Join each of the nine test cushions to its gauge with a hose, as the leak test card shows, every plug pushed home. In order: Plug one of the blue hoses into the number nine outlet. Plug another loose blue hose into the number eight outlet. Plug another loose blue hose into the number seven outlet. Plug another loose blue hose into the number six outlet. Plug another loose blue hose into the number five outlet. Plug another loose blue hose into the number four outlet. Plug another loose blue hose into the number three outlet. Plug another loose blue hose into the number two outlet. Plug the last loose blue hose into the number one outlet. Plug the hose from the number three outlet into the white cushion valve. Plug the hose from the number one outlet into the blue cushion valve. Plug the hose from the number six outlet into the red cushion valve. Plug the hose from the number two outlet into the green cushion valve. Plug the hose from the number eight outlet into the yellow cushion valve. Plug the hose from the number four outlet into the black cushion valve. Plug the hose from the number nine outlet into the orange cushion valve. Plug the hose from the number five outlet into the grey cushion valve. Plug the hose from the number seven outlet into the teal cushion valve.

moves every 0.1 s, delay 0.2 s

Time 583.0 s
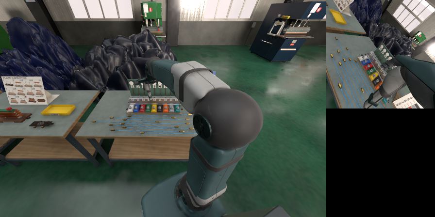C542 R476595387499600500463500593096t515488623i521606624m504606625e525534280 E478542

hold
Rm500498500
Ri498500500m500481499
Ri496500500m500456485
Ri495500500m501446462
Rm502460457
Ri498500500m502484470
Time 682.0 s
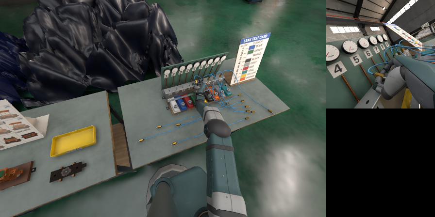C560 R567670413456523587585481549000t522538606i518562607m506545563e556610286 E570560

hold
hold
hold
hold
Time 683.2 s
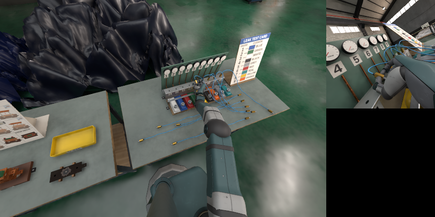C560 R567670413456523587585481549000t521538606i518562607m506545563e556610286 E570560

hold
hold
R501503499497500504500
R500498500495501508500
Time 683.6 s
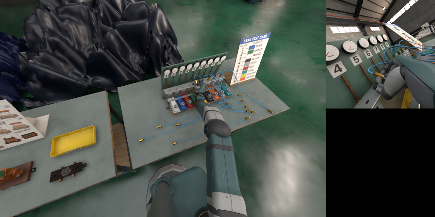C560 R567670413456523587585481549000t521538606i518562607m506545563e556610286 E570560

R499496503496500508500
R496496506498500506500
R495497509t500515490i503485492
R494499511500499501500t499511493i502489495m500500498
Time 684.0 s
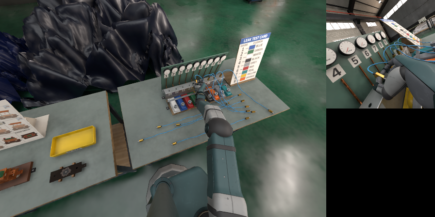C560 R566669413454524585587491549000t520539606i518562607m507545563e555607286 E570560

Rt499508496i502493497m500500499
Rt499509495i502491496
Rt499511493i502489494
R500501500t500513491i502487493m500500501
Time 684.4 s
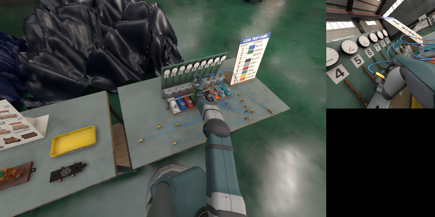C560 R564668416453524585586492550000t520538606i519562607m507545562e554609286 E570560

Rt500515490i502485492
Rt501517489i503484491
R500502498t501519487i504482489
R501502496
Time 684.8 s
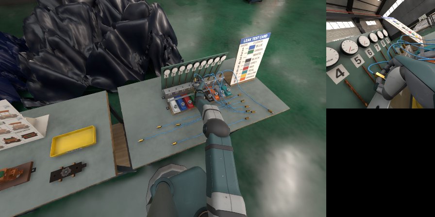C560 R564668416453524585586492550000t519539606i518562607m507545562e554610286 E570560

R501503496
R501506497
hold
R501506499
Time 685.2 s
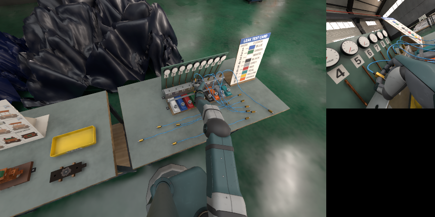C560 R564668415453523585586492550000t519539606i518562607m507545562e554609286 E570560

hold
hold
R501505499
R501505497
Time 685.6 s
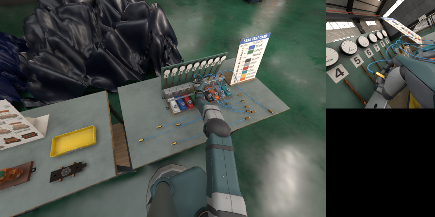C560 R565668415453524585586492550000t520539606i518562607m507545562e555609286 E570560

R502504497500500500500
R502504497
R502504496
R502504495
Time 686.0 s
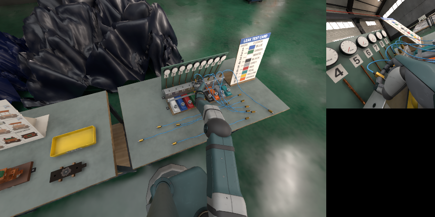C560 R565669414454524585586491549000t520539606i518563608m507545562e555608286 E570560

R502505496
hold
R502505497499500501500
hold
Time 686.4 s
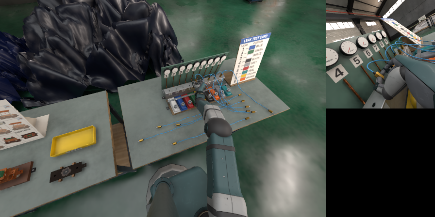C560 R565669414454523585587491549000t520539606i518563608m507545562e555607286 E570560

hold
R503505495
R504505494
R505505493499501500500
R505504493
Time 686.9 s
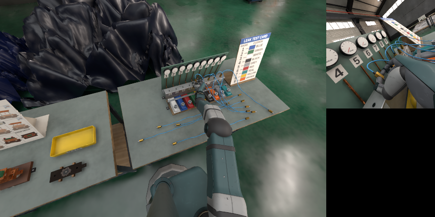C560 R565669413454523585587492549000t520539606i518563608m507545562e555606286 E570560

R505505493
R504505493
Rt500519486i504480488
R503505495
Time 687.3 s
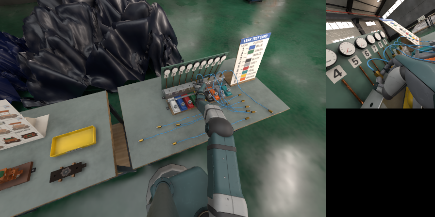C560 R566669412454524586587491549000t521539606i518563608m507545562e556605286 E570560

hold
hold
hold
hold
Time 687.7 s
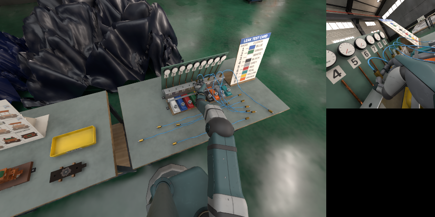C560 R567669411454524586587491549000t521539607i518562608m507545562e556605286 E570560

hold
hold
hold
hold
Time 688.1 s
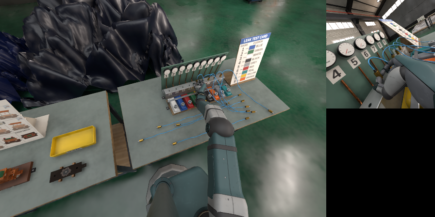C560 R567669411454524586587492549000t521539607i518562608m507545562e556605286 E570560

hold
hold
hold
hold
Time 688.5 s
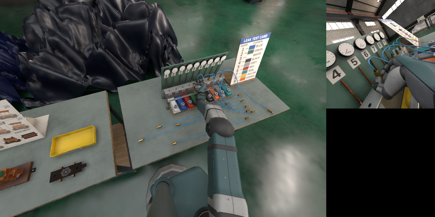C560 R567669411454524586587492549000t521539607i518562608m507545562e556605286 E570560

hold
hold
hold
hold
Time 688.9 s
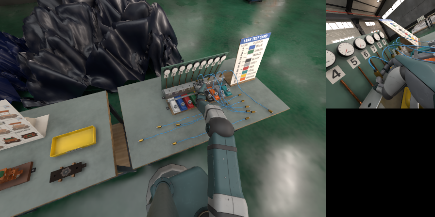C560 R567669411454524586587492549000t521539607i518562609m507545562e556605286 E570560

R501504497
hold
hold
R500504498
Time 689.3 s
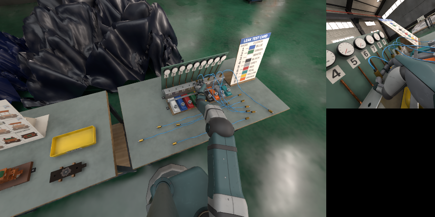C560 R567669411454524586587492549000t521539607i518562609m507545562e556605286 E570560

R500505500
R500507500
R500508499
hold
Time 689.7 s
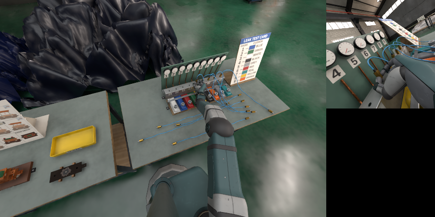C560 R566669412454524586587492549000t521539607i518562608m507545562e555606286 E570560

hold
R501506497
R501504496
R502504495
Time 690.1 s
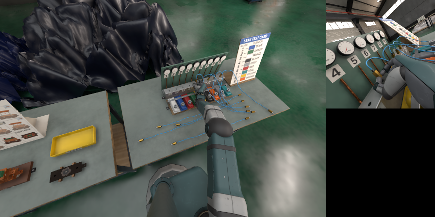C560 R566670412454524586587491549000t520539607i518562608m506545562e555606286 E570560

R503504494
R504505492500501501500
R504505491
R504505493
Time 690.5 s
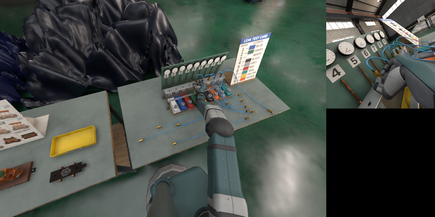C560 R567669411454524586587491549000t520539607i518562609m506545563e556605286 E570560

hold
R500501500
R499498502
R499497502
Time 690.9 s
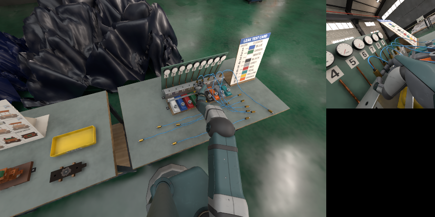C560 R568670410455523586587492548000t520539607i518562608m507545563e556604286 E570560

R499498501t501518487i504482488
Rt501514490i503485491m500500499
Rt500510494i502489494
Rt500509495i502491495
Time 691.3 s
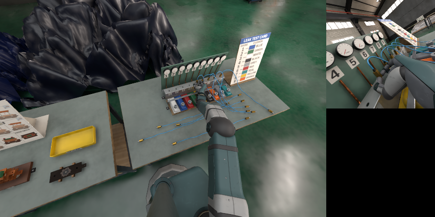C560 R567669410455524586587492548000t519539607i518562608m507545563e556603285 E570560

R498499503498500502500
R497498505497500505500m500500501
R497498504
hold
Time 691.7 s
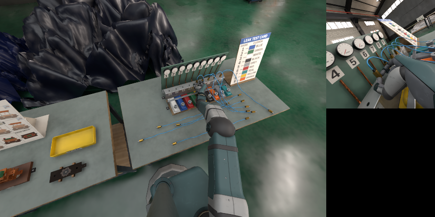C560 R567669411454524585587495549000t519538607i518562608m507545562e555603285 E570560

hold
hold
hold
R500501500
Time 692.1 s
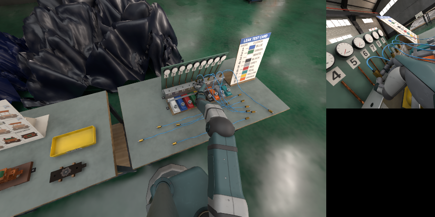C560 R566669411453524585587497548000t519539607i518562608m507545563e555603286 E570560

R500502500
R500503500
R501503500t502512493i502489494
R501503500499500499500t502514491i502487492
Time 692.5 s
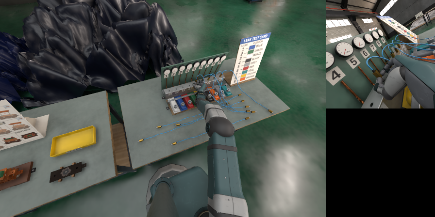C560 R566669412453524585587497548000t519538607i518562608m507545563e555604286 E570560

R501503500498500497500t503516490i503485492
R501503499497499496500t503518488i504484490
R501503499498499496500t503519487i503482489
R501504499498499496500t503520486i504481488
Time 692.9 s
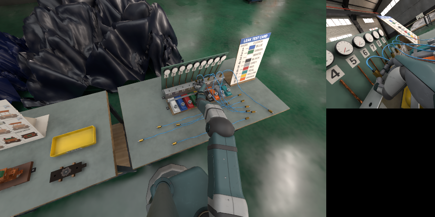C560 R567670412454527584587495549000t519539607i518562608m506545562e555604286 E570560

R501504499499499496500
R501504499499499495500
R500504500499499495500
R500504500
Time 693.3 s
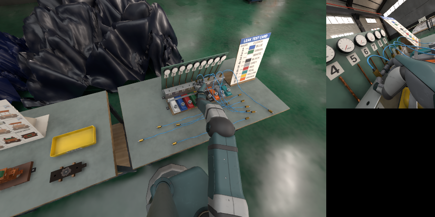C560 R567670411455532583586489550000t521539607i518562608m506545562e556604286 E570560

hold
hold
hold
hold
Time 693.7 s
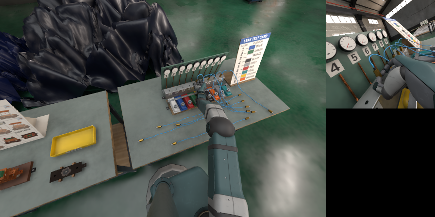C560 R567671412456533583585488551000t521539607i518562608m506545562e556604286 E570560

R500497499
R500489498
R499479495
R498472489t500517488i503485491
R497468483499500500500t499513492i502488494m500500499
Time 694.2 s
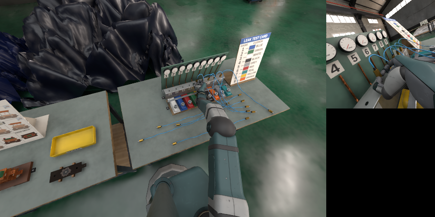C560 R567668411456534583585488551000t521539607i518562608m507545563e555599285 E570560

R497468478498500501500t499510493i502491495
R496471473495501504500t499513492i502489494
R496475469491502508500t500515490i503487492
R496482469488503511500t500516489i503485491m500500501
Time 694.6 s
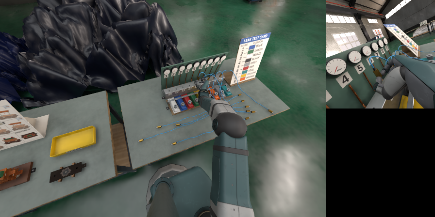C560 R566655403456535583586490550000t521539607i518562608m507545562e555581280 E570560

R496489470486503512500t501518487i504483489
R496495473485504512500t501520486i504481488
R496497474484504512500
R497498475484505512500
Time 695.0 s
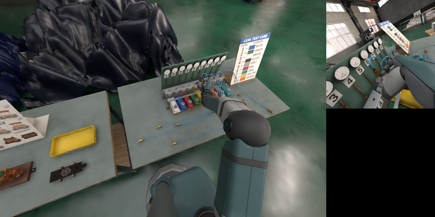C560 R565649390453541578588511547000t520539606i518562608m507545563e554565271 E570560

R497498475484506511500t502520486
R497499475484506511500
R497499475484506511500
R498499475484507510500
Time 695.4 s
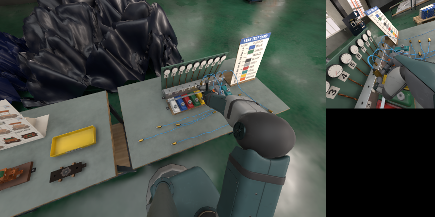C560 R563649378451550571587538533000t520539606i518562608m507545563e553556264 E570560

R498498475484507510500
R498498475484508509500
R497498475484508509500
R497498475484509509500
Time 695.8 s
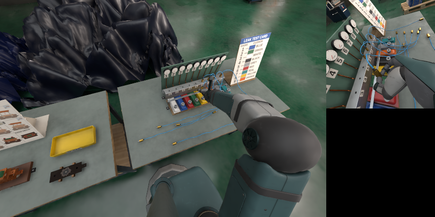C560 R562649368451558565582555513000t520539606i518562608m507545563e552550259 E570560

R497498475484509508500
R497499475484509507500
R498499476484509507500
R497499476483509506500
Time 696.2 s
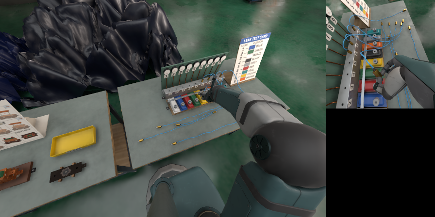C560 R561648358451565558576564492000t520539606i518562608m507545563e551547255 E570560

R497500476483510506500
R496501475483510505500
R495503476483510504500
R494506476483509504500
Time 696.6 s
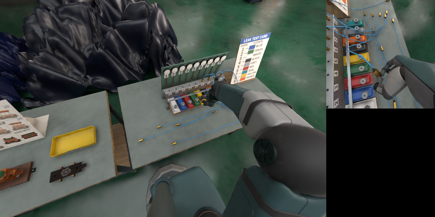C560 R560648348453573549568566467000t520539606i518562608m507545563e551546254 E570560

R494509476483509503500
R492511476482509502500
R491515475482509502500
R489519476482509501500
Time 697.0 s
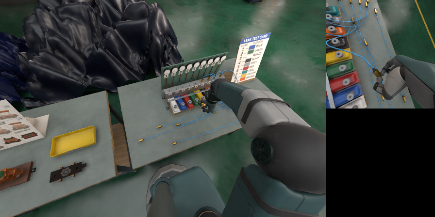C560 R558651337455581537558558443000t520539606i518562608m507545563e550547256 E570560

R488523476482508500500t502518488i503482489
R487525475481507499500t502515490i503485491
R487527475481507498500t501514491
R487527476482507497500t501511494i500488493m500500499
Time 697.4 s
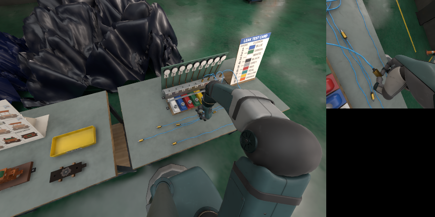C560 R553660326458588521550541424000t520539606i519562608m507545563e549553262 E570560

R487529477482506497500t501509496i497490494
R489530480485504497500t501509495
R492532486489503497500
R496531491494502498500i501491495m500500501
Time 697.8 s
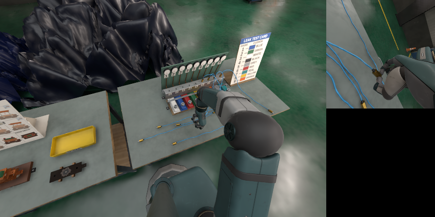C560 R548673315463593499542516411000t520539607i519562608m507545562e547562271 E570560

R499530496
R500528499
R500526500500500500500
R500516500
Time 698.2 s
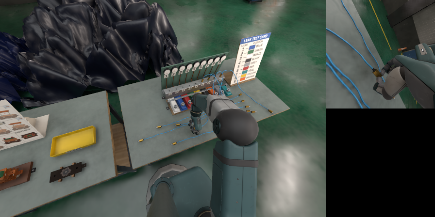C560 R546685312465593494541510409000t520539607i519562608m507545563e546571276 E570560

R500506500
Rt502511493i501491495
Rt502513492i501489494
R501501500t501511494i501491496
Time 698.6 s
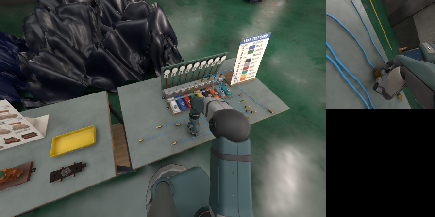C560 R546690312465593494541510409000t520538607i519562608m507545563e546574278 E570560

Rt500504498i501497499
Rt500499500i501501500
Rt500496500i500503500
Rt500495501i500504500
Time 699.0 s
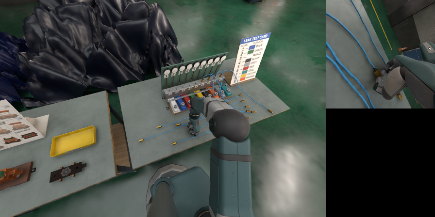C560 R546690312465594494541510409001t520538607i518562607m507545563e546574278 E570560

hold
Rt500499500
hold
R500498500i500498500
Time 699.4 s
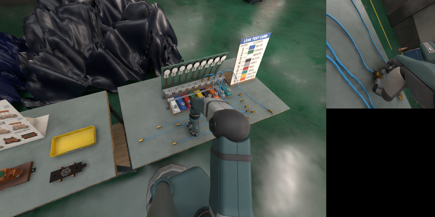C560 R546690312465593494541510409007t520533607i518566607m507545563e546574278 E570560

R500491500
R499482499499499501500
R497474497498495503500t500497500m500499502
R496473495497493506500t499496500m500499505
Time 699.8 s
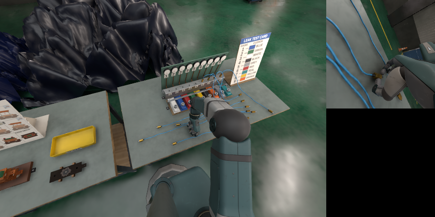C560 R546687312465593494541510409006t520534607i518564607m507545563e546572276 E570560

R497482496498494504500t498497500m500498507
R499493498t498498500m500499507
Ri499500501m500500506
hold
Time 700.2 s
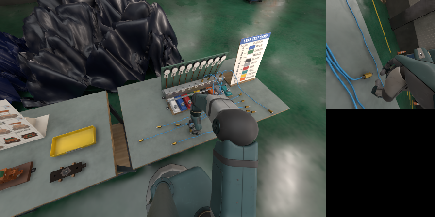C560 R545679311460591489547510412008t519531607i518564607m507543569e546567274 E570560

R497499499500499500500
R480494494500494501500m500500501
R461489488500489501500
R450487484500485501500
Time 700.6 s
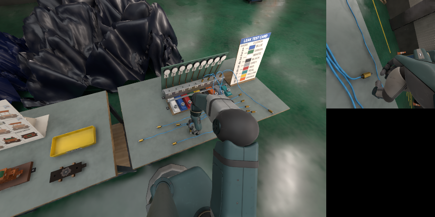C560 R544679310460591488548510413009t518530607i517565608m507544573e543566273 E570560

R449487483499484501500
R450490484499484501500
R450495484499484501500
R451499484500485501500
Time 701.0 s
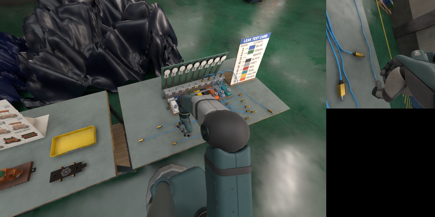C560 R520673303463590479567510427010t518529607i517565608m507543574e529561268 E570560

R451503484500485501500
R451505484500485501500
R454506485500486501500
R471504491500491500500
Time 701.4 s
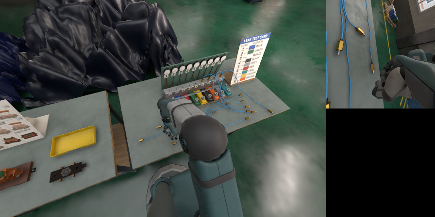C560 R502674296468590472580510442010t518529607i517565608m507543574e515561264 E570560

hold
hold
hold
hold
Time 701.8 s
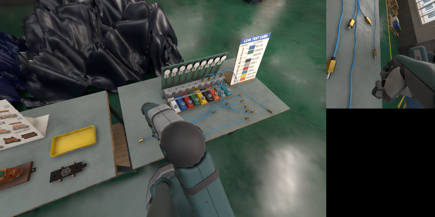C560 R491675293471590468586510450010t518529607i517565608m507543574e510562263 E570560

hold
B503500499
B513500495
B527500490
